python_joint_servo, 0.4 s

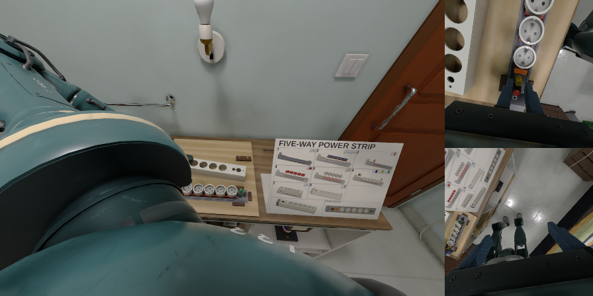R joints 134 48 -104 111 -57 98 -118, 367 -196 437, 0 0 -100, 0 -100 0, 110. L joints 34 112 -89 134 62 -40 -11, 160 430 84, 0 0 -100, -73 -69 0, 23. Torso joints 451. Base. Head 47 45. Camera 85 60 602, 48 52 -70, 73 -68 0
right.servo_j([2.334, 0.846, -1.818, 1.945, -0.988, 1.706, -2.065])
right.gripper.move(0.110)
left.servo_j([0.598, 1.953, -1.556, 2.338, 1.081, -0.702, -0.196])
left.gripper.move(0.023)
torso.move(0.451)
base.move(0.000, 0.000, 0.000)
head.move(0.824, 0.778)

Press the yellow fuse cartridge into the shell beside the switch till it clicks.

left.servo_j([0.598, 1.949, -1.552, 2.339, 1.079, -0.714, -0.190])
left.gripper.move(0.000)
